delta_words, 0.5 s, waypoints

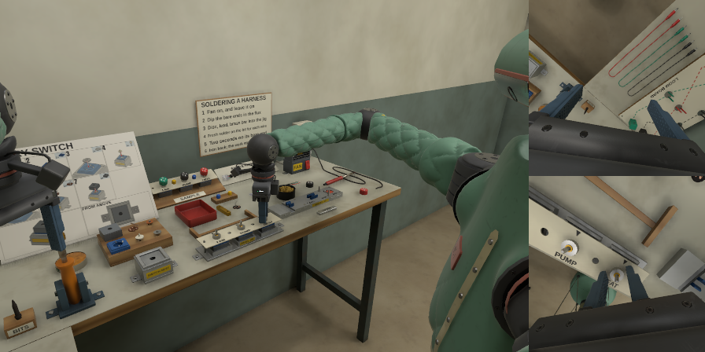R -6 481 897, 0 100 0, 13 0 99, 31. L -329 273 373, 0 100 0, -31 0 -95, 110. Base. Camera 535, 0 37 93, 100 1 0

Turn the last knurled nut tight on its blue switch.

R down 1 ccw 26 close 31 L right 0 B500500500
